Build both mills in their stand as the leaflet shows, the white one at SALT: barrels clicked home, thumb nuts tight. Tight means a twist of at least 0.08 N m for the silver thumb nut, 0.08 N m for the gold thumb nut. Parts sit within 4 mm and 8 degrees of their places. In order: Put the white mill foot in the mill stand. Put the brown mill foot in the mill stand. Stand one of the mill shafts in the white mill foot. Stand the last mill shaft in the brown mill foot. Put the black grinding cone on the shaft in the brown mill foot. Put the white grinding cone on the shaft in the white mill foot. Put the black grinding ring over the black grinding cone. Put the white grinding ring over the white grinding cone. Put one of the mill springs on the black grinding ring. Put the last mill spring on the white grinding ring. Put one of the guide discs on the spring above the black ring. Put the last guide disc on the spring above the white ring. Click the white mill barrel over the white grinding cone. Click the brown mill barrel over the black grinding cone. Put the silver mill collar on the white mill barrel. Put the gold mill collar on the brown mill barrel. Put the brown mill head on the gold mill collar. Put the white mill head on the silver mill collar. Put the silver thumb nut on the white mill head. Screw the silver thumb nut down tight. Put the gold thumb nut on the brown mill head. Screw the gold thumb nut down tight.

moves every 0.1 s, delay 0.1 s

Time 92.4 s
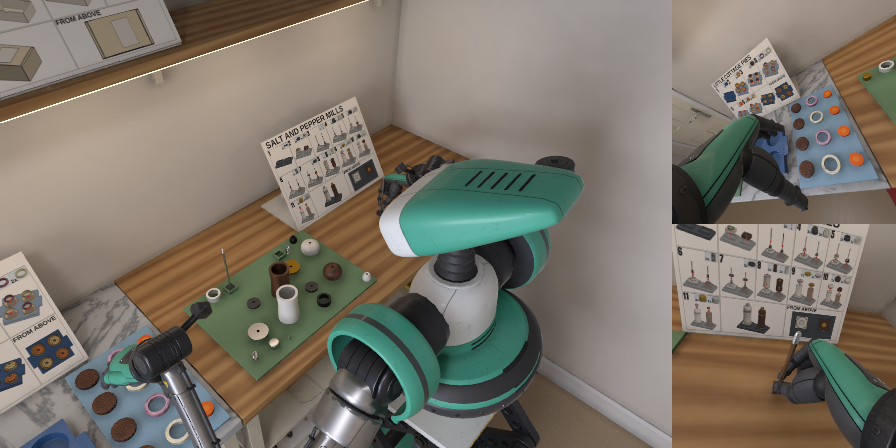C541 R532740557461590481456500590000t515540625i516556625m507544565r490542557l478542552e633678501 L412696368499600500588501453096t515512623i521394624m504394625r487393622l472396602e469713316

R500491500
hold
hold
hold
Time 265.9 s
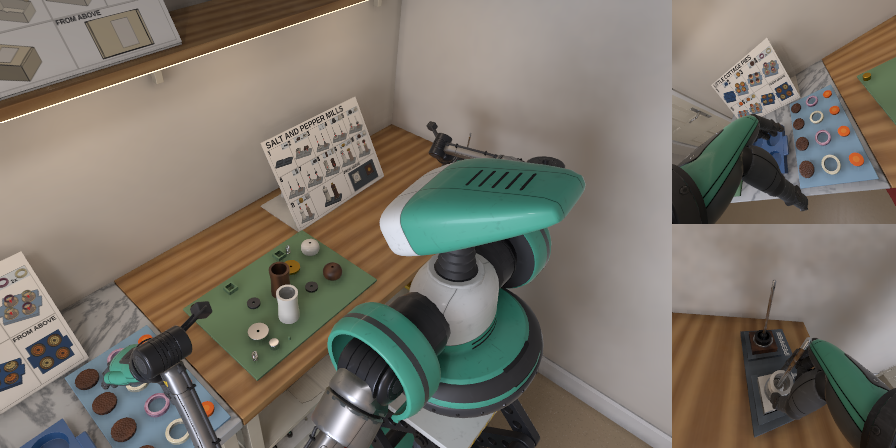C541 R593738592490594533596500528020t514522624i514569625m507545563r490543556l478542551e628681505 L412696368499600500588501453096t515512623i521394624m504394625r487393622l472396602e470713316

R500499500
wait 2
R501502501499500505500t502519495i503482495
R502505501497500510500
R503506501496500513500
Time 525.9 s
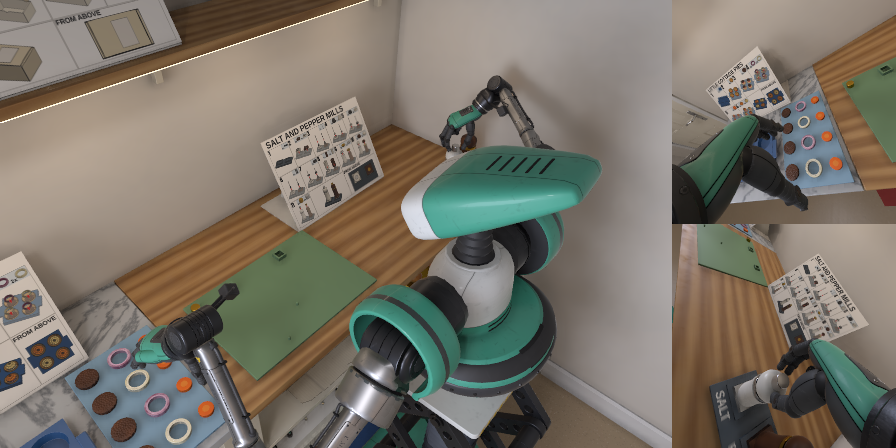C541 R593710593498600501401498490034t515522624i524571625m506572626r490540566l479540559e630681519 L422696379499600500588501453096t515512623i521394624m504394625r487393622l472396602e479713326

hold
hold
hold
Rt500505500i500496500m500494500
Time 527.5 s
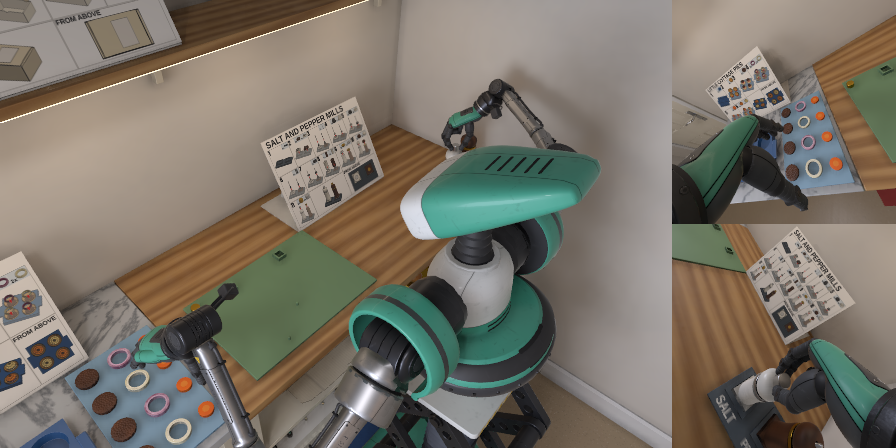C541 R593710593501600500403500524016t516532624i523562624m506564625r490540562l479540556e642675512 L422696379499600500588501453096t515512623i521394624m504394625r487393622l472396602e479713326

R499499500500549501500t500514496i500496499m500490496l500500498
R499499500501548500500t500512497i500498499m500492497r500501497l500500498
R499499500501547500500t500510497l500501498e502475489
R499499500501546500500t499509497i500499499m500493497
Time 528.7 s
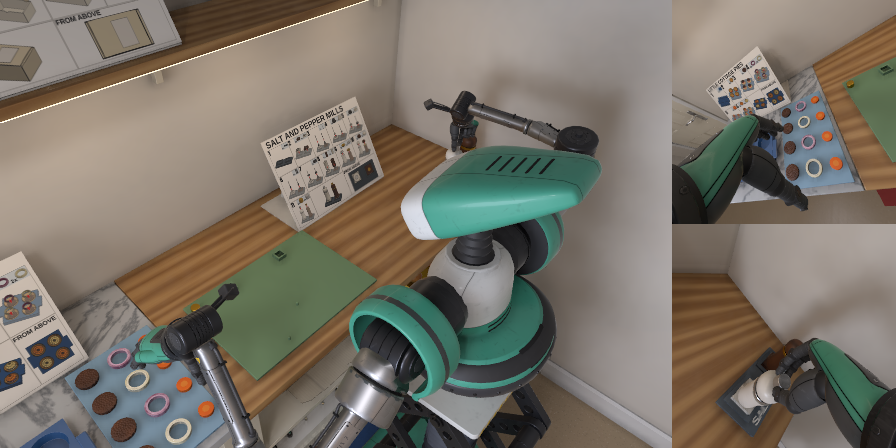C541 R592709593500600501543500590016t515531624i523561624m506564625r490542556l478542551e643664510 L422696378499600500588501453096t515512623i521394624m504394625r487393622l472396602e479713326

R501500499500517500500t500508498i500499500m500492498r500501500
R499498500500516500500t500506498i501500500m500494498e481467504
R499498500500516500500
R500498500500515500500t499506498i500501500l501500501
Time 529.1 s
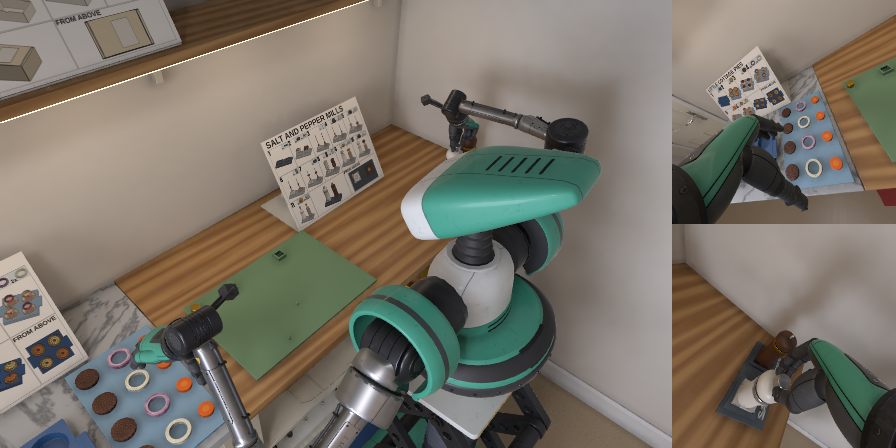C541 R593710593500600500565500576017t515531624i523562625m506564626r490543556l478542551e637656512 L422696378499600500588501453096t515512623i521394624m504394625r487393622l472396602e479713326

R500500500r500500501
Ri499499500
R501499500500500500500t500508499
Rt500509498m500493497r500500499
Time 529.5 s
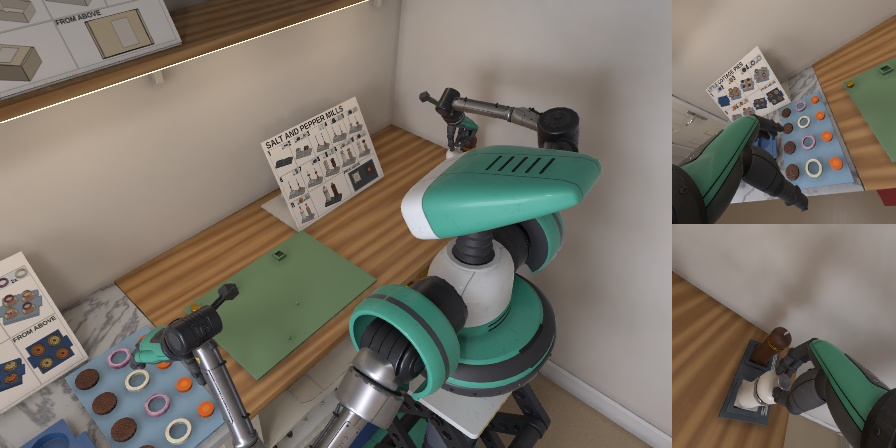C541 R592710593500600500574500567017t515530624i523562625m506563626r490543557l479542552e632652514 L422696378499600500588501453096t515512623i521394624m504394625r487393622l472396602e479713326

Ri500498500l500500499
Rt500508498
R500499499t500507498i500499500m500494498
Rt500506498m500495498
Rt500505499i500501500r500500501l500499501
Rr500499502l501499502
hold
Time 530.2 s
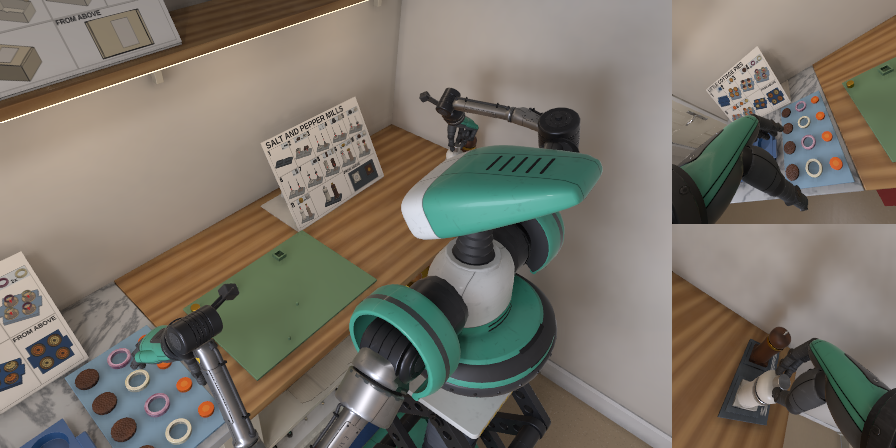C541 R593710593500600500574500567018t515530624i523562625m507563626r490543557l478541551e632652514 L422696378499600500588501453096t515512623i521394624m504394625r487393622l472396602e479713326

Rt500505499
Rt500502500m500498500l499500500
Rt500499500m500501500r500501499l499500499
Ri500501500
Rt500498499i500502500m500502499
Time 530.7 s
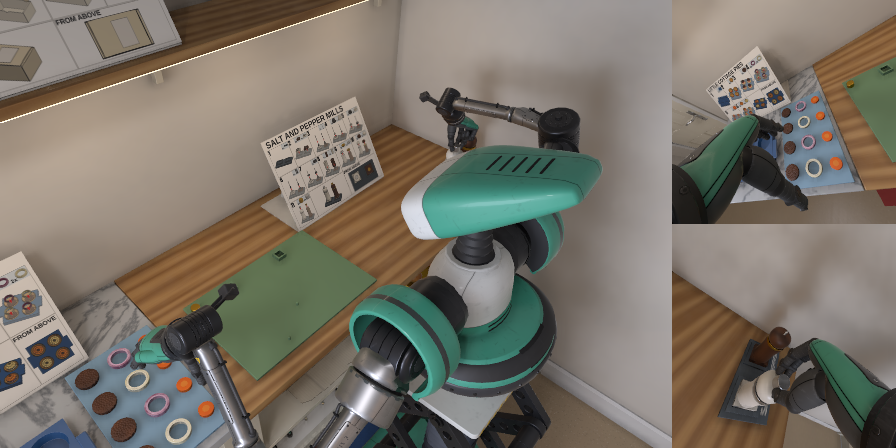C541 R593710593500600500574500567019t515529625i523562625m507564626r490542558l478541552e632652514 L422696378499600500588501453096t515512623i521394624m504394625r487393622l472396602e479713326

Rt500498500i500503500m500502500
R500499500t500496500i500504500m500504500
Rt500495500i500506500m500506500r500500502l501500501
Rr500498506l501499505
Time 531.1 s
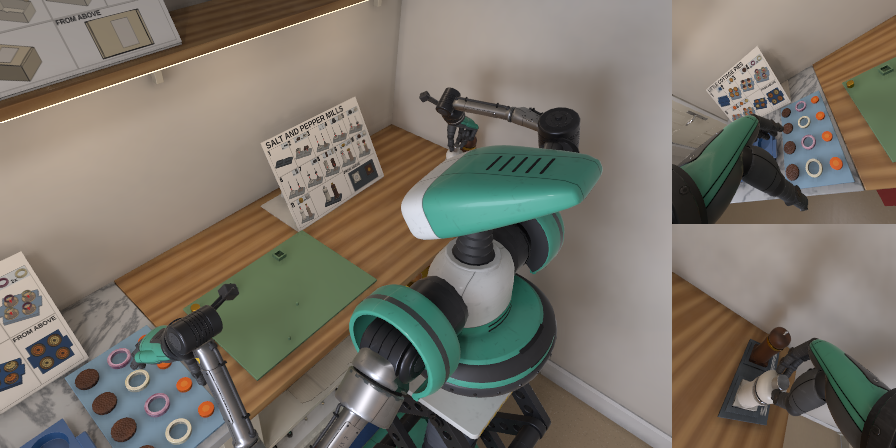C541 R593710593500600500574500567025t515526624i523565625m507567626r490543557l478541552e632652514 L422696378499600500588501453096t515512623i521394624m504394625r487393622l472396602e479713326

Ri500504501r500499504
Ri500502500r500500503
R501500500500490500500r500500502l500500502
R501500500500476500500
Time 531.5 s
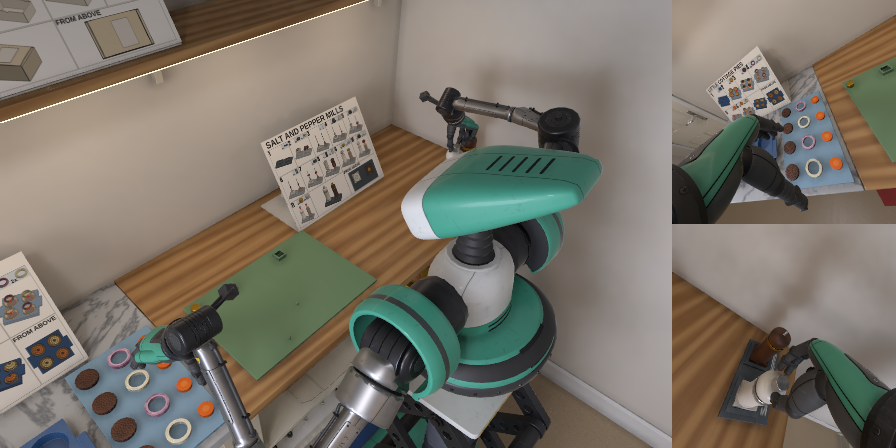C541 R593710593500600500574500567034t515523624i523571626m507572626r490542562l478540556e632652514 L422696378499600500588501453096t515512623i521394624m504394625r487393622l472396602e479713326

R500500499500468500500r500500502l500500502e529522487
R499500499500468500500r500500502e523508485
R499500499500474500500
R499499499500486500500r500499501e508499493
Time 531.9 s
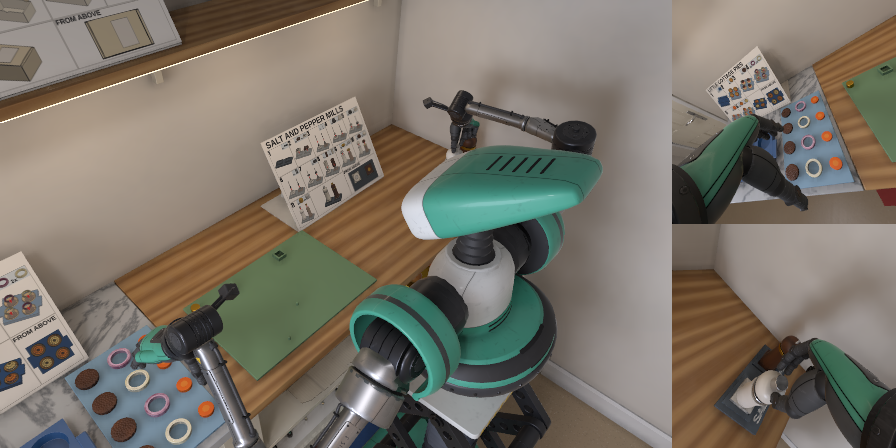C541 R593710593500600500543500590034t515522624i523571625m507572626r490542565l478540558e642659509 L422696378499600500588501453096t515512623i521394624m504394625r487393622l472396602e479713326

Rl501499501
Rr500499501
hold
hold
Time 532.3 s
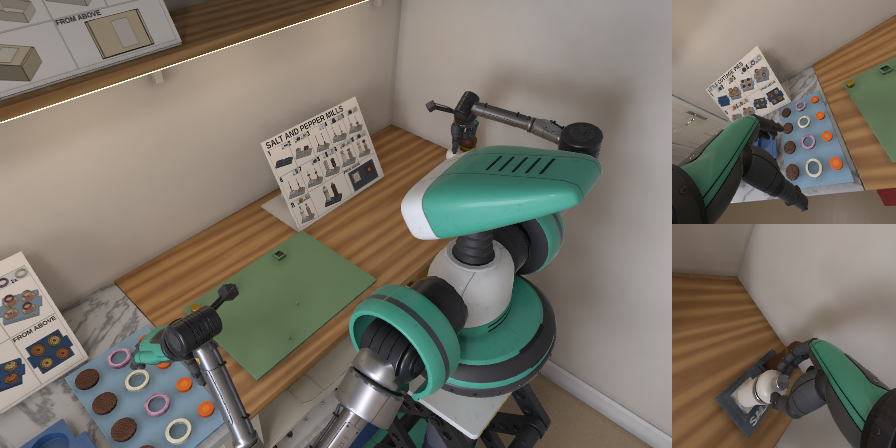C541 R592710593500600500531500595034t515522624i523571625m507572626r490540566l479539560e644658507 L422696378499600500588501453096t515512623i521394624m504394625r487393622l472396602e479713326

hold
Rt500504500i500497500m500495499
Ri500491500
Rt500504500i500496500m500495500
Rt500504500i500496500m500496500
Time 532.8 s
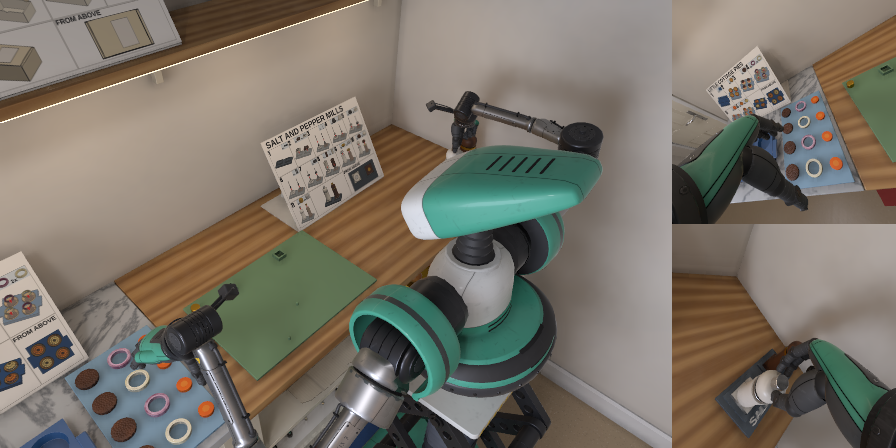C541 R593710593500600500532500595026t515526624i523566625m507567625r490540566l479539560e644658507 L422696378499600500588501453096t515512623i521394624m504394625r487393622l472396602e479713326

R500500500t500504500i500497500m500496500
Rt500504500
Rt501507498i500498499m499497499r500500499l500500499
Rt502519494i499493498m499492497r500500497l500500498
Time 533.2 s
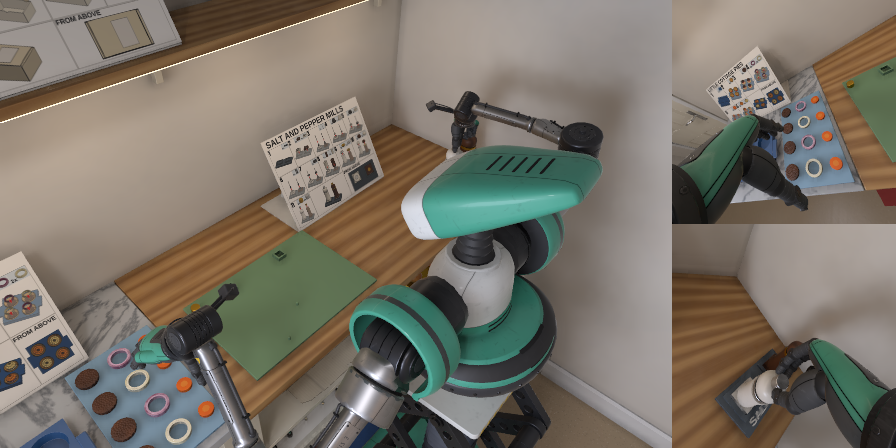C541 R593710593500600500532500595020t515528624i524563625m507564625r490540566l479539560e644658507 L422696378499600500588501453096t515512623i521394624m504394625r487393622l472396602e479713326

R500500500500504500500t502524491i498490496m499489495l501500497
R500499500500513500500t502521493r500500497
R501499501500522500500i499489497m500488496r500500497l501501497e489512512
R502500501500527500500t502519494i499490498m500489496r500500497e481491512
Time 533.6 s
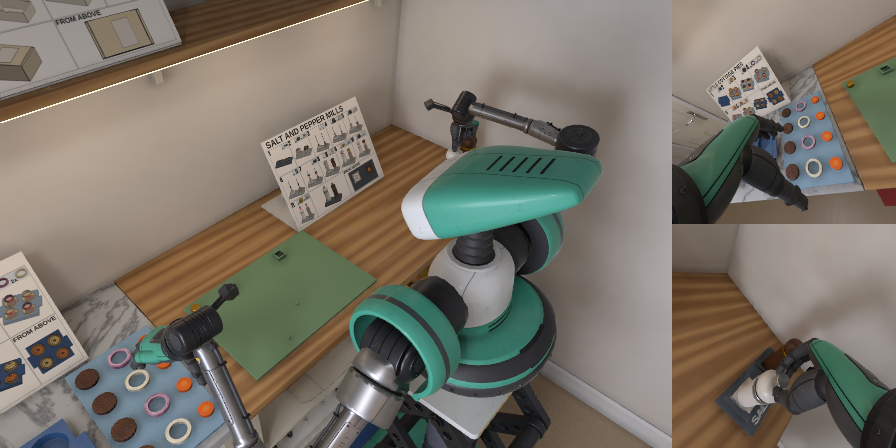C541 R592710593500600500543500590017t515531624i523562624m506563625r490540563l479539557e643661509 L422696378499600500588501453096t515512623i521394624m504394625r487393622l472396602e479713326

R501500500500531500500t502519494i499491498m500490496r500500497l500500498
R498499499500527500500t501516495i499494498m500491496r500500497l500500498
R498499500500515500500t501513496i499495498m500493497l500500498
R500499500t501511497i499496499m500494498r500501497l500501498
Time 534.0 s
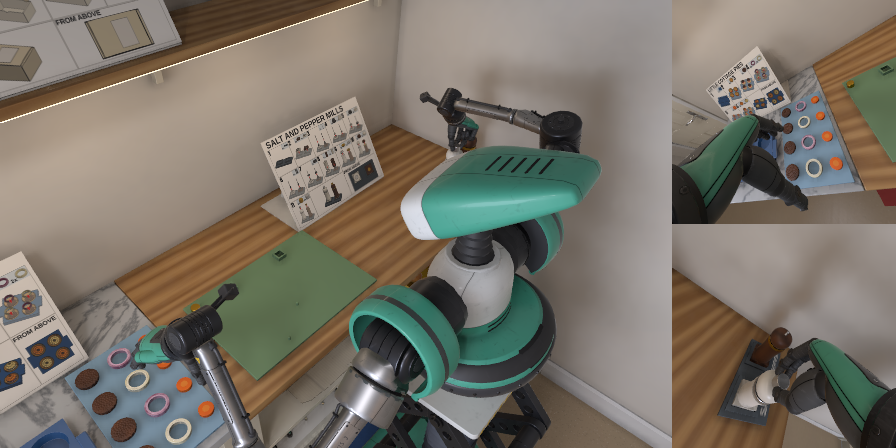C541 R592710593500600500574500567016t515531624i524561625m506563625r491540559l479539554e634654513 L422696378499600500588501453096t515512623i521394624m504394625r487393622l472396602e479713326

R501499500500500500500t501510498i499497499
Rl500501499
Rt500505498i499498499m500496498
Rt500501500i500499500m500499500r500500501l500500501
Rt500499500i500501500m500501500l500499501
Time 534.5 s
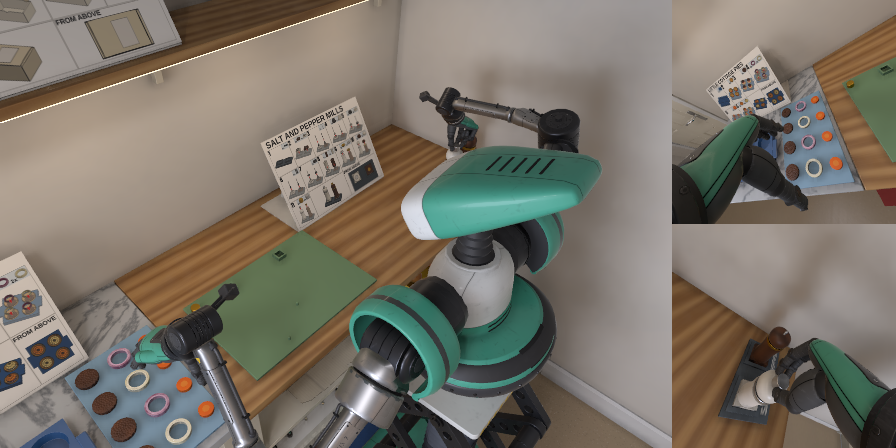C541 R592710593500600500575500566018t515530624i524562625m506564625r491541557l479541552e632653514 L422696378499600500588501453096t515512623i521394624m504394625r487393622l472396602e479713326

Rt500499500i500502500m500502500
Rt500499500i500502500m500502500
Rt500498500i500503500m500503500
Rt500494500i500506500m500506500r500500502l501500502
Rt500495500i500506500r500500504l501499504
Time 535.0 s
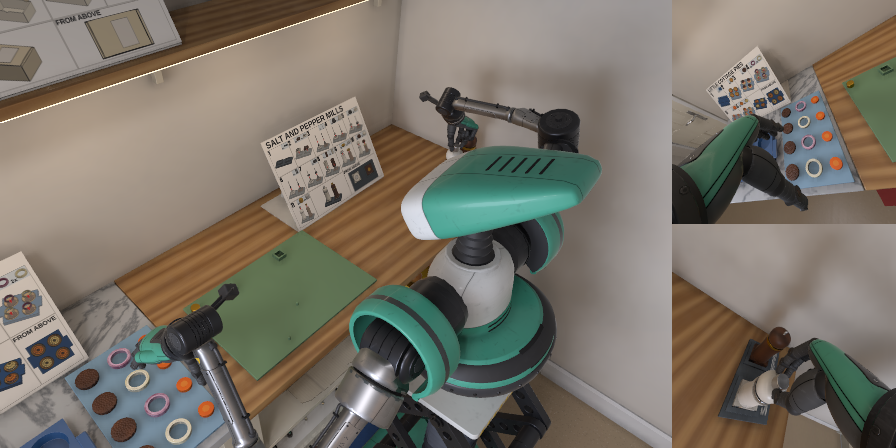C541 R593710593500600500575500566023t515528624i524565625m506566626r491541558l478540553e632653514 L422696378499600500588501453096t515512623i521394624m504394625r487393622l472396602e479713326

Rm500503500r500499503
Ri500502500l500499503
R501500500500493500500r499500502
R502500500500480500500r499500502l500500502
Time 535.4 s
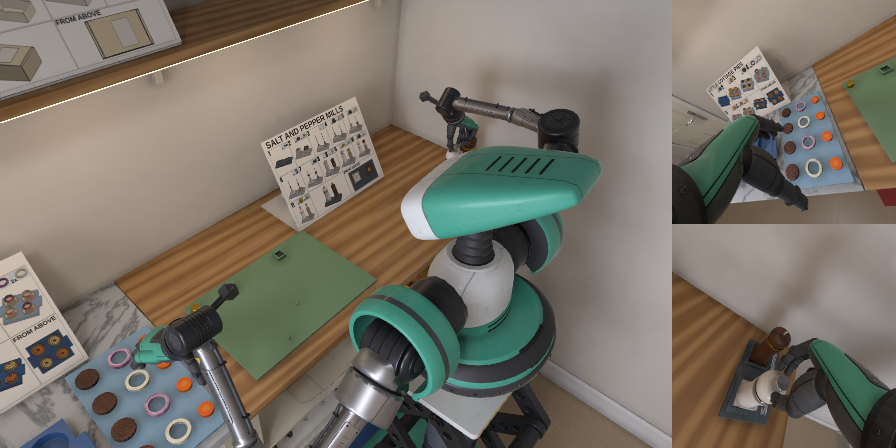C541 R593710593500600500575500566033t515523624i524571625m506571626r491540562l479539557e632653514 L422696378499600500588501453096t515512623i521394624m504394625r487393622l472396602e479713326

R501500499500471500500r500500502e529529489
R498500499500470500500r500500502e523518488
R497500499500472500500r500500502l500501501e515496487
R499500499500481500500r500500502
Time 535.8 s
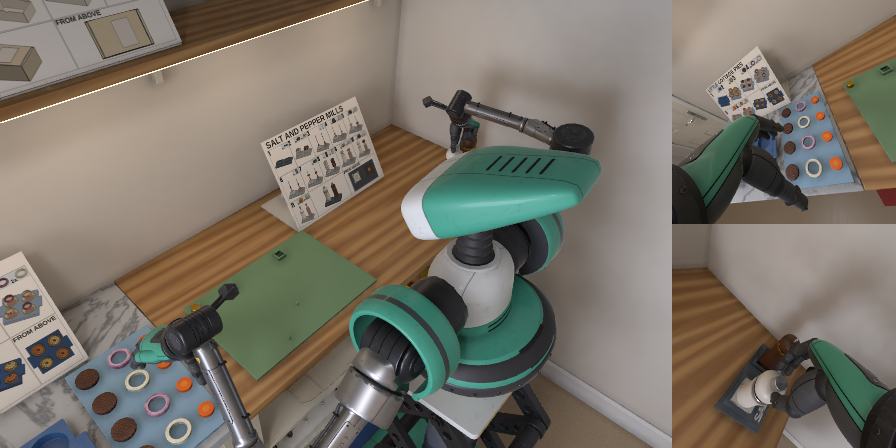C541 R593710593500600500547500588033t515523624i524571625m506571626r490540564l479539559e642661510 L422696378499600500588501453096t515512623i521394624m504394625r487393622l472396602e479713326

R501499500500492500500l500500501
R500500500
hold
Rm500499500
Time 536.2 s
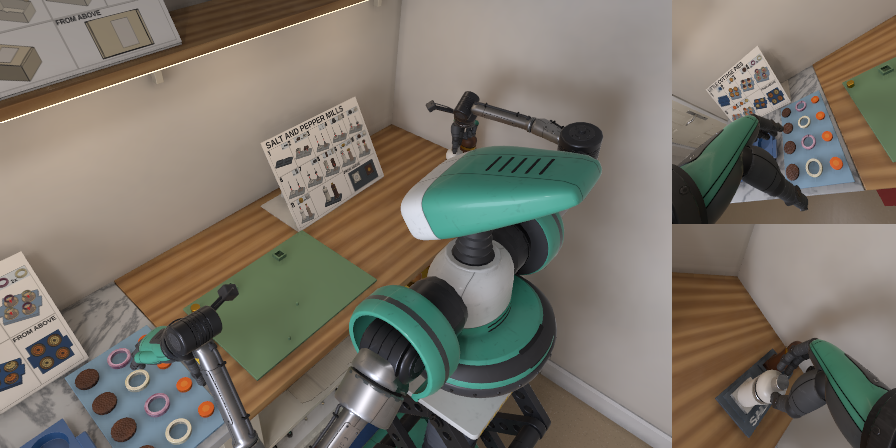C541 R592710593500600500531500595033t515523624i524571625m506571626r490540566l478539560e644658507 L422696378499600500588501453096t515512623i521394624m504394625r487393622l472396602e479713326

Rt500505500i500496500m500495500
Rm500495500
Rt500505500i500496500m500494500
Rt500504500i500496500m500495500
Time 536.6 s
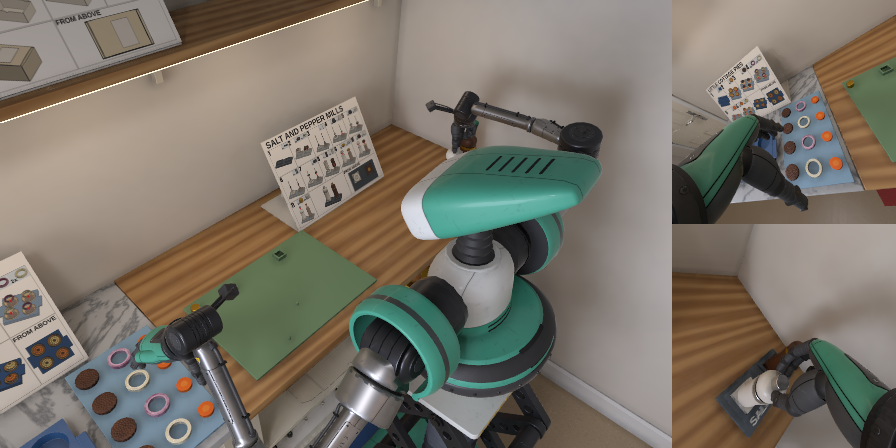C541 R592710593500600500532500595027t515526624i524568625m506567626r490540566l478539560e644658507 L422696378499600500588501453096t515512623i521394624m504394625r487393622l472396602e479713326

Rt500504500i500496500
Rt501505499i499498500m500497499
Rt502516495i499495498m500492496r500500498l501501498
Rt503524491i498491497m499488494r500500497
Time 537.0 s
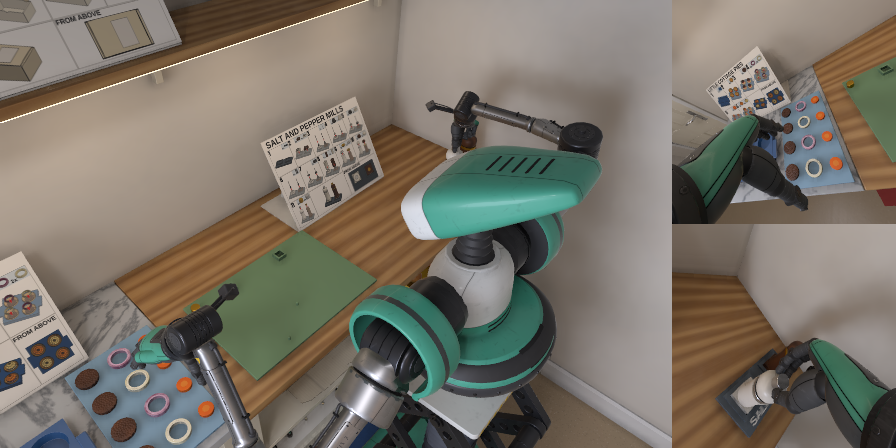C541 R592710593500600500532500595020t515529625i524564625m506564626r490540566l478539560e644658507 L422696378499600500588501453096t515512623i521394624m504394625r487393622l472396602e479713326

R500499500500506500500t502519493i499493497m499490495r500500497l501500497
R500499500500517500500t501514495i499494498m500490496r500500497l500500497
R502499500500525500500t500510497i500496499m500492497r500500497e486505513
R503500501500530500500t500512497i500495499m500491497r500500497l500500498
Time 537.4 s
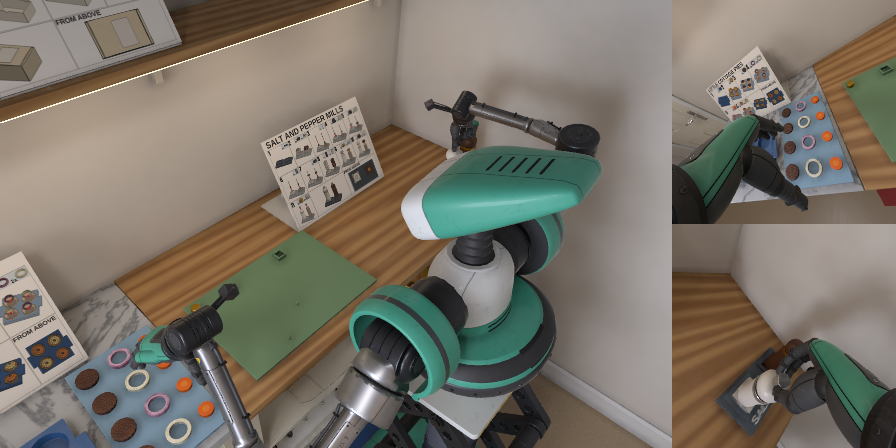C541 R592710593500600500541500591016t516532623i523563624m506563625r490540563l479539557e643661509 L422696378499600500588501453096t515512623i521394624m504394625r487393622l472396602e479713326

R500499501501531499500t500511497i500496499m500492497r500500497l501501498
R498499500500522499500t500513496i499496499m500491497l501501498
R499499499500509500500t501514496i499496499r500501497l500501498
Rt501513496l500500498
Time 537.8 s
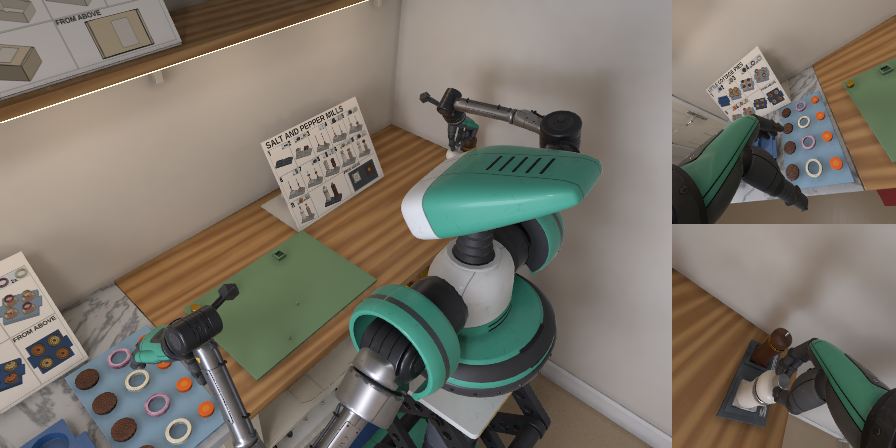C541 R593710593500600500573500568017t515531624i524562624m506563625r490540559l479540554e633653514 L422696378499600500588501453096t515512623i521394624m504394625r487393622l472396602e479713326

Rt501509498i500498500m500493498l500500498
R500500500500500500500r499501499l500501499
hold
R500500500t500506498i499499499m500496498r500501500
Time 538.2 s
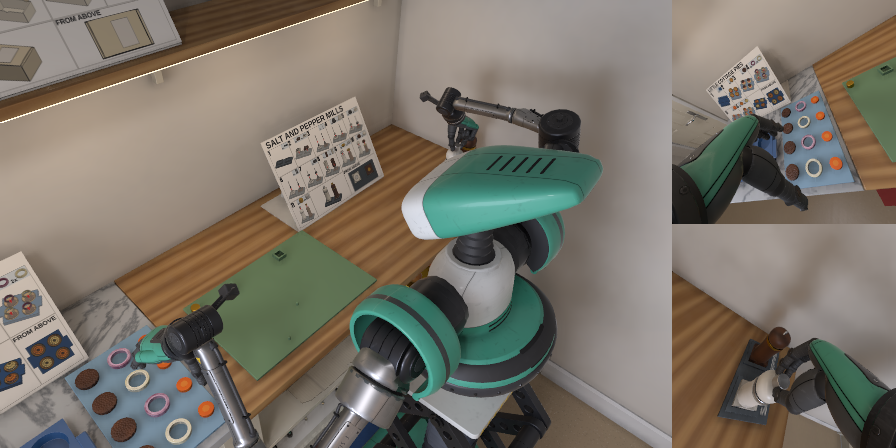C541 R593710593500600500575500567017t515530624i524562625m507563626r490541557l479541551e633653514 L422696378499600500588501453096t515512623i521394624m504394625r487393622l472396602e479713326

Rt500501500i500500499m500499500r501500500l500499500
Rt500499500i500501500m500501500r501499500
Rt500499500i500502500m500502500
Rt500499499i500502500m500502499
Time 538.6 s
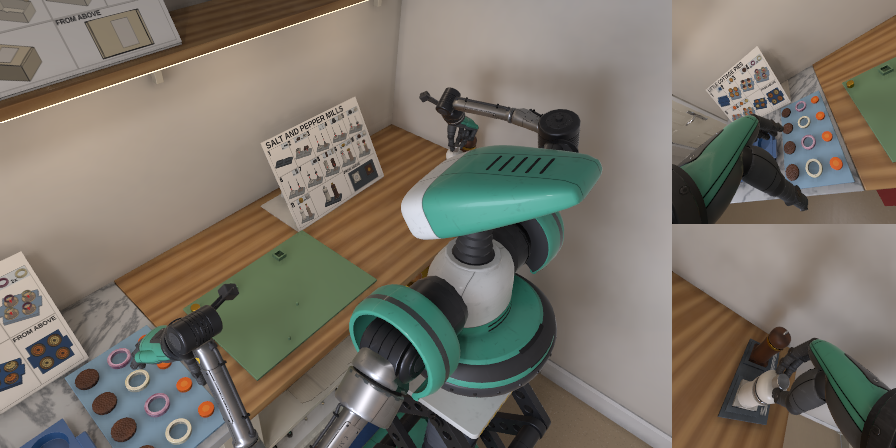C541 R593710593500600500575500567020t515529624i524563624m507564626r491541557l478541552e633653514 L422696378499600500588501453096t515512623i521394624m504394625r487393622l472396602e479713326

Rt500498499i500503500m500503499
Rt500494500i500506501m500506500r500499502l501500502
Rr499501505l500499503
Rr499500504l500499503
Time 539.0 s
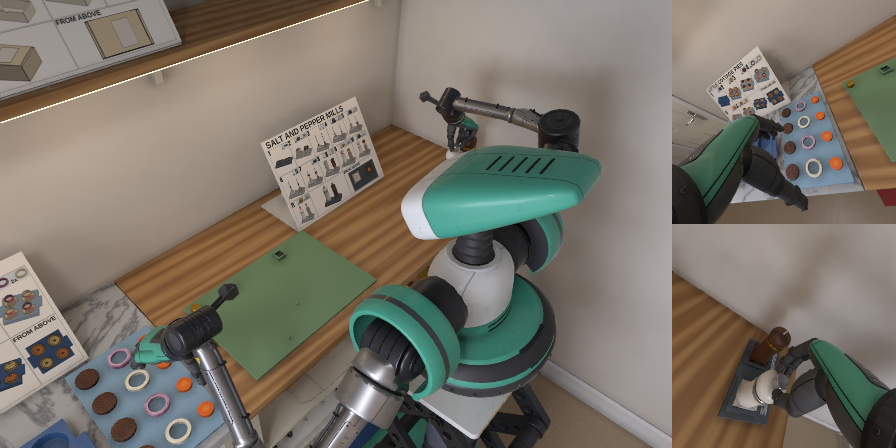C541 R593710593500600500575500567026t514526624i524567625m507568625r491540557l478540552e633653514 L422696378499600500588501453096t515512623i521394624m504394625r487393622l472396602e479713326

Rr500499504l500499505
R500500500500495500500i500501500r500498503
R501500500500482500500r500500502l501500504
R501500499500471500500r500500502e528526489
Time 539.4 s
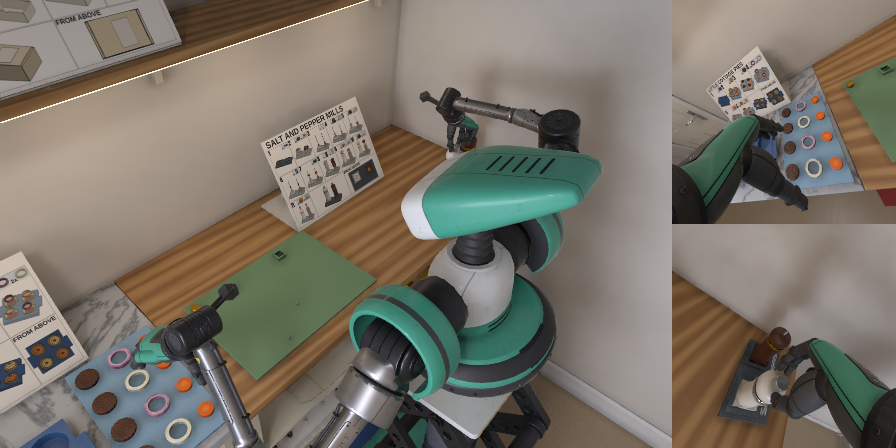C541 R593710593500600500573500568033t514522624i524571625m507572626r491539563l478539557e634654514 L422696378499600500588501453096t515512623i521394624m504394625r487393622l472396602e479713326

R499500499500469500500e524517487
R498499499500472500500r500500502
R499499500500480500500r500501501
hold
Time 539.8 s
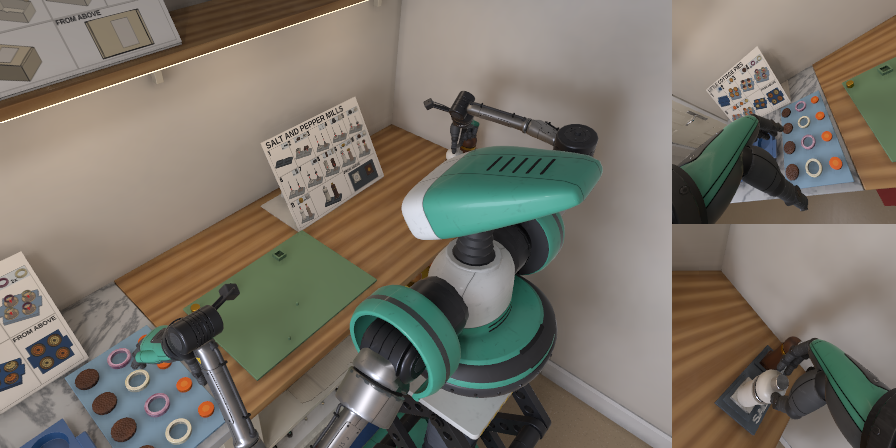C541 R593710593500600500539500592034t514522624i524571625m507572626r490539565l479539559e643660509 L422696378499600500588501453096t515512623i521394624m504394625r487393622l472396602e479713326

R500500500500498500500
hold
hold
Rt501502501i500496500m500496500
Rt501504501i500495500m500494500
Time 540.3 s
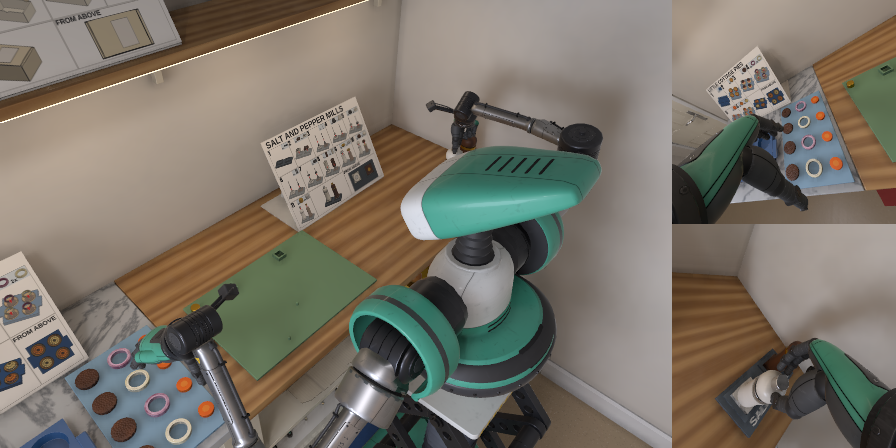C541 R593710593500600500531500595034t514522624i524571625m507572626r491540566l479539559e644659507 L422696378499600500588501453096t515512623i521394624m504394625r487393622l472396602e479713326

Rt500505500i500495500m500494499
Rt500506500i500495500m500494500
Rt500503500i500499500m500499500
Rt501510497i499495498m499495498r500500499l500500499
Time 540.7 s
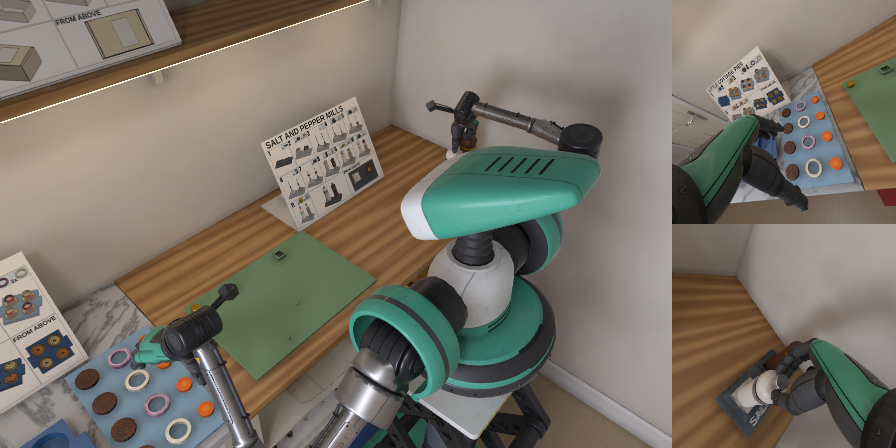C541 R593710593500600500531500595023t515527625i524565625m507565625r491540566l479539559e644659507 L422696378499600500588501453096t515512623i521394624m504394625r487393622l472396602e479713326

Rt502518494i499492497m499491496r500500497l500500497
Rt502520493i499491497m499490495
R500499500500502500500m500490496r500500497l501500497
R499499500500509500500t501518494m500490496r500500497l501501498
